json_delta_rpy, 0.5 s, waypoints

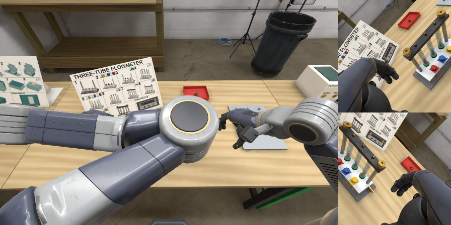R 382 -197 273, -1 7 -100, 94 35 1, 60, tips 15 9 125, 23 84 125, 6 84 125, -10 40 66, -21 39 59. L 378 201 273, -1 -7 -100, -94 33 -1, 60, tips 15 -9 124, 24 -84 126, 6 -84 125, -10 -40 66, -22 -39 59. Base. Head 0 49. Camera 110 -2 698, 66 0 -75, 0 -100 0

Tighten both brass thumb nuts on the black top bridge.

{"right": {"position": {"x": 0.7, "y": 0.2, "z": -0.1}, "rotation": {"roll": 0.0, "pitch": 0.4, "yaw": 0.1}, "thumb": {"thumb_x": -0.6, "thumb_y": 0.2, "thumb_z": -0.2}, "index": {"index_x": 0.0, "index_y": 0.2, "index_z": 0.0}, "middle": {"middle_x": -0.5, "middle_y": -0.3, "middle_z": -0.4}, "ring": {"ring_x": 0.0, "ring_y": -0.7, "ring_z": 0.0}, "little": {"little_x": -0.1, "little_y": -0.7, "little_z": 0.6}}, "left": {"position": {"x": 1.1, "y": 0.9, "z": -0.3}, "rotation": {"roll": 0.1, "pitch": 0.4, "yaw": -0.1}, "thumb": {"thumb_x": -0.2, "thumb_y": -0.1, "thumb_z": 0.0}, "index": {"index_x": 0.0, "index_y": -0.2, "index_z": 0.0}, "middle": {"middle_x": 0.0, "middle_y": -0.2, "middle_z": 0.0}, "ring": {"ring_x": 0.0, "ring_y": 0.1, "ring_z": -0.6}, "little": {"little_x": 0.3, "little_y": -0.1, "little_z": -0.5}}, "base": {"forward": 0.0, "left": 0.1, "turn_left": 0.0}}
